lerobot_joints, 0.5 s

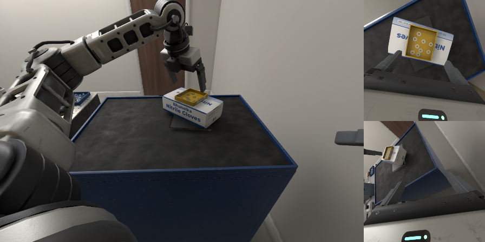R joints 90 50 -70 124 -98 60 54, 435 -47 1136, 46 62 -64, 53 -77 -37, 110. L joints 104 70 -82 97 -94 92 30, 489 390 1117, 38 2 -93, 7 -100 0, 110. Torso joints 421. Camera 104 60 1312, 60 56 -57, 68 -73 0
{"right_j1.pos": 90.4, "right_j2.pos": 50.0, "right_j3.pos": -69.9, "right_j4.pos": 124.5, "right_j5.pos": -97.9, "right_j6.pos": 60.0, "right_j7.pos": 53.6, "right_grip.pos": 100, "left_j1.pos": 103.8, "left_j2.pos": 70.1, "left_j3.pos": -81.5, "left_j4.pos": 96.8, "left_j5.pos": -94.0, "left_j6.pos": 91.6, "left_j7.pos": 30.5, "left_grip.pos": 100, "t1.pos": 421.2}

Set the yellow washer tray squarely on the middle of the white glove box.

{"right_j1.pos": 90.4, "right_j2.pos": 50.0, "right_j3.pos": -69.9, "right_j4.pos": 124.5, "right_j5.pos": -97.9, "right_j6.pos": 60.0, "right_j7.pos": 53.6, "right_grip.pos": 100, "left_j1.pos": 105.9, "left_j2.pos": 72.1, "left_j3.pos": -79.5, "left_j4.pos": 101.8, "left_j5.pos": -92.0, "left_j6.pos": 95.7, "left_j7.pos": 33.5, "left_grip.pos": 100, "t1.pos": 421.1}
